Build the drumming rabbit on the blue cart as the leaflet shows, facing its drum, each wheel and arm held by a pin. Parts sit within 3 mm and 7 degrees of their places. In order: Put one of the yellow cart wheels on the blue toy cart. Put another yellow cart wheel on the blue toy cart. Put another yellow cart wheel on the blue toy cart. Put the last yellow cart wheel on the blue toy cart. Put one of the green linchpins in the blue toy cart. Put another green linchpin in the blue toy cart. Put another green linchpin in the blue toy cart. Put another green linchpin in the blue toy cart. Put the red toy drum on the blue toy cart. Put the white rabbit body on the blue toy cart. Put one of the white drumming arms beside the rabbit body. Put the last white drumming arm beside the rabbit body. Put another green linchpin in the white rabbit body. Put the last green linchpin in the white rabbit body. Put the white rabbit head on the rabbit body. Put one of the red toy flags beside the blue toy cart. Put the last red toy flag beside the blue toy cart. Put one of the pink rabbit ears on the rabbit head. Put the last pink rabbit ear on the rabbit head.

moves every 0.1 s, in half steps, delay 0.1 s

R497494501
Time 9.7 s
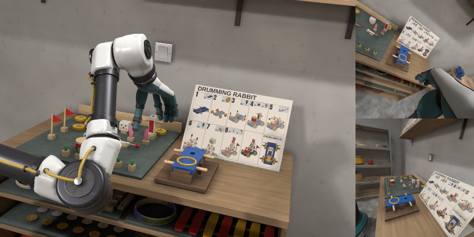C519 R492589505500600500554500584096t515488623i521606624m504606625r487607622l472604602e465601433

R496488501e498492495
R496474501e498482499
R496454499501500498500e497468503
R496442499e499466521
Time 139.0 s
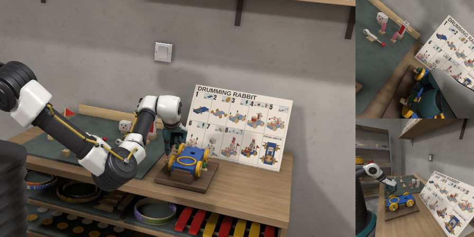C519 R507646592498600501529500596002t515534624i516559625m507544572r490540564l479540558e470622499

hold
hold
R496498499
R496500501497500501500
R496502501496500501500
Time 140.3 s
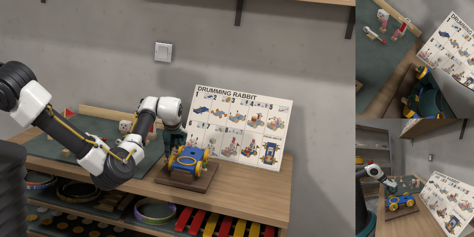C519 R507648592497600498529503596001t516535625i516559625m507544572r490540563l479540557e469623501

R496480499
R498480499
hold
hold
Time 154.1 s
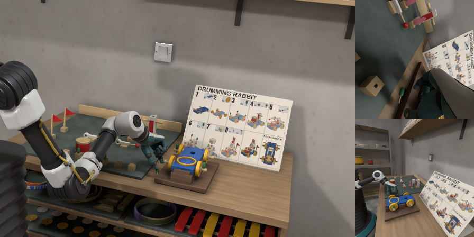C519 R499662598550585486528500596030t515516625i515578626m506543574r490540566l478539560e436645514

R496498499499500497500
hold
R498496499
hold
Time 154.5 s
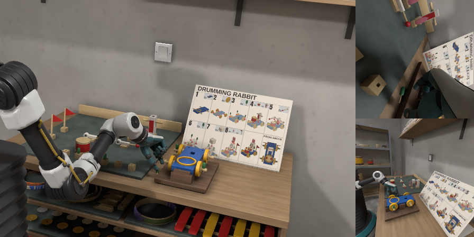C519 R499663597551585485528500596030t515516625i515578626m506543574r490540566l478539560e435645514

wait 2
R498508499
R497522501503500499500
R497528501
R498524499
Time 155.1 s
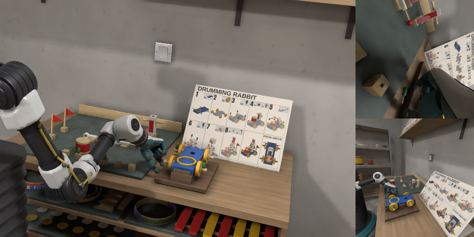C519 R499665598552585486528499596031t514515624i515578626m506543574r490540566l478539560e434645514

R498524493
R500524487499500502500
R502522484t506501500
R502520482t508500501
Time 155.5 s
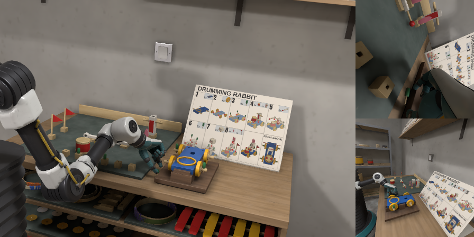C519 R498666597552584486528499596027t510518623i515578626m506543574r490540566l478539560e434646513

R499520485t509498501
R498520487t509495502
R496520488t510493502
R495518490t511491502
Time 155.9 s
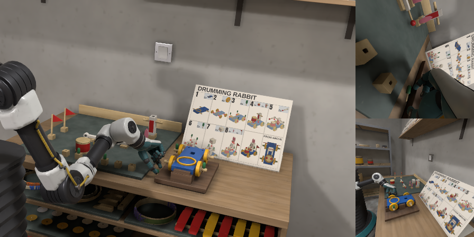C519 R497668595551584485529500596026t515519624i515578626m506543574r490540566l478539560e433646511

R494508494t504494501
R489496496t498499500
R487498495t497499500
R487496495
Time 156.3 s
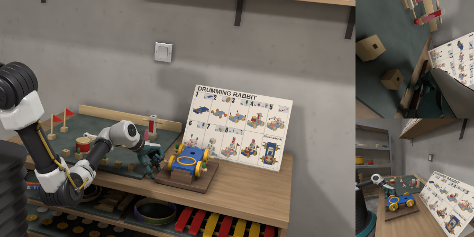C519 R496669594551585485528500596030t517515625i515578626m506543574r490540566l478539560e432647509

R489496494t498500500
R491496495
Rt499501500
R496496499
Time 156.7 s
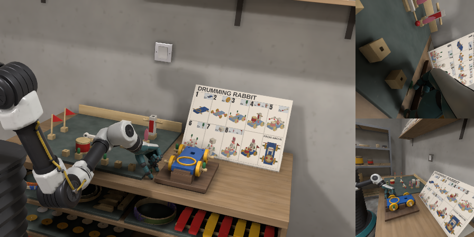C519 R495669593551585486528499596030t515515625i515578626m506543574r490540566l478539560e431648508

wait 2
R496480499501500503500
R497468501502498505500
R497468503505496510500
R496482505505496517500
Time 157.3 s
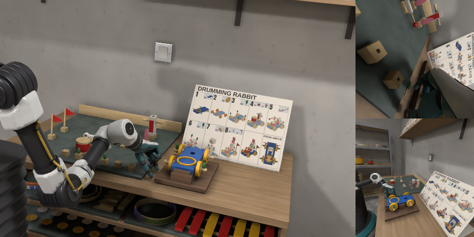C519 R495666594549586487527499596030t515515625i515578626m506543574r490540566l478539560e434647508

R495490507506496519500
R497492508507496522500
R497492508508494520500
R497492508510494520500
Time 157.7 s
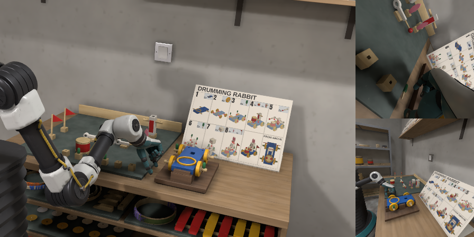C519 R494665595538592492525498597030t515515625i515578626m506543574r490540566l478539560e440644507

R495492507507494522500
R495492507507494522500
R495492507508494520500
R496496505507496517500
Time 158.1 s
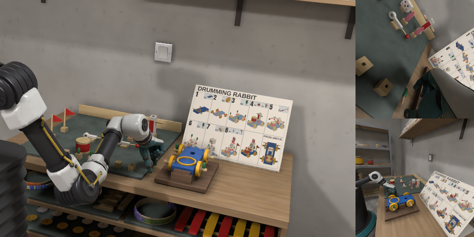C519 R493664597525597498521497598030t515515625i515578626m506543574r490540566l478539560e447641505

R497496501504498512500
hold
hold
hold
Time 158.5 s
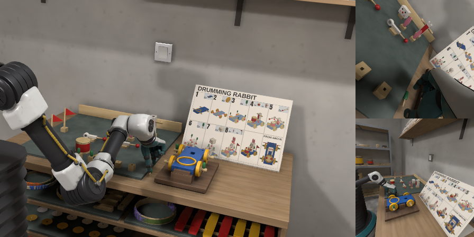C519 R493664598518598501520496598030t515515625i515578626m506543574r490540566l478539560e449640504

R498502499501500503500
R500510500502500507500
R500516500502500511500
R500516500503500510500
